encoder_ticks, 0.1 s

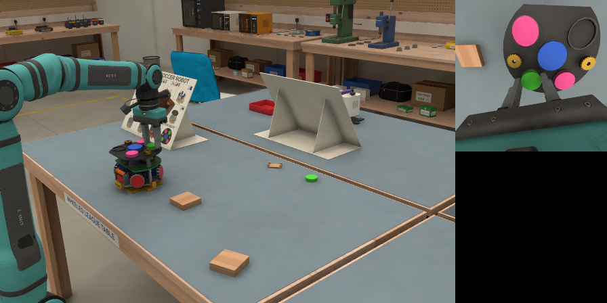R joints -26 -4 106 0 78 7, 556 240 144, 0 0 -100, -33 95 0, 38. Base. Camera -100 -1189 670, 52 78 -34, 82 -57 -4
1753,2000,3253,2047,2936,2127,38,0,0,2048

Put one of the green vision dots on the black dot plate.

1754,2000,3260,2047,2929,2126,0,0,0,2048
